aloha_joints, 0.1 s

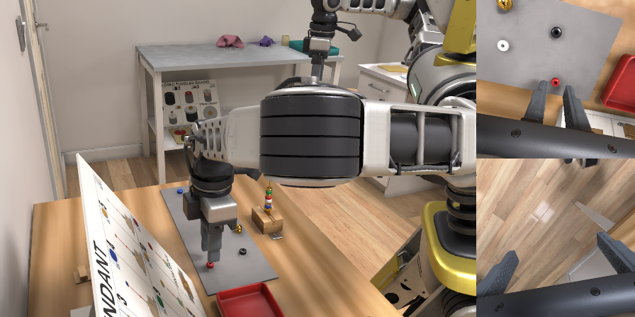R joints 1 107 14 124 112 -93 37, 308 -348 207, 0 0 -100, 0 100 0, 110. L joints 109 47 -125 110 95 -67 96, 415 219 43, 0 1 -100, -61 79 1, 23. Torso joints 410. Base. Camera 230 778 506, 22 -87 -44, -96 -26 4
[1.907, 0.828, -2.178, 1.925, 1.660, -1.170, 1.669, 0.21, 0.024, 1.862, 0.244, 2.171, 1.962, -1.618, 0.643, 1.00, 0.410, 0.000, 0.000, 0.000]

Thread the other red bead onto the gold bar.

[1.902, 0.826, -2.180, 1.925, 1.655, -1.166, 1.671, 0.21, 0.024, 1.862, 0.243, 2.172, 1.962, -1.618, 0.643, 1.00, 0.410, 0.000, 0.000, 0.000]
